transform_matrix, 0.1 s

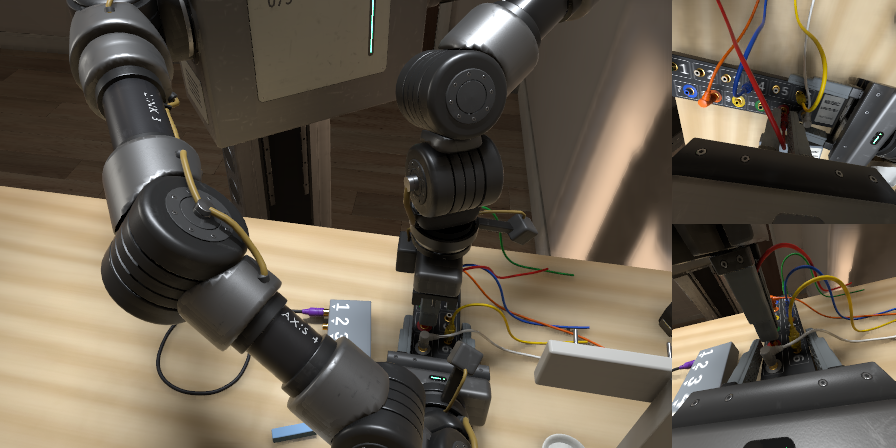R 500 -29 34, -77 59 -24, 61 79 0, 60. L 485 -34 62, 0 1 -100, 79 -61 0, 11. Base. Camera 798 -320 586, -65 33 -68, 46 89 0
right matrix: -0.190 0.611 -0.769 0.500 0.145 0.792 0.593 -0.029 0.971 0.002 -0.239 0.034; gripper: 0.060
left matrix: 0.613 0.790 0.000 0.485 0.790 -0.613 0.007 -0.034 0.006 -0.004 -1.000 0.062; gripper: 0.011
base: 0.000 0.000 0.000

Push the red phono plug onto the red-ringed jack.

right matrix: -0.190 0.613 -0.767 0.499 0.148 0.790 0.594 -0.029 0.971 0.000 -0.241 0.031; gripper: 0.050
left matrix: 0.613 0.790 -0.001 0.485 0.790 -0.613 0.007 -0.034 0.005 -0.005 -1.000 0.062; gripper: 0.000
